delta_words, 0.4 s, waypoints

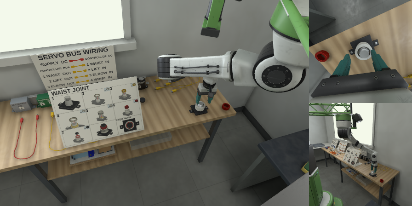R 323 816 805, 0 100 0, -99 0 -11, 62. Base. Camera 895, 3 72 69, 100 -4 0

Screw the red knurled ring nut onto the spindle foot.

R right 84 up 9 away 10 ccw 25
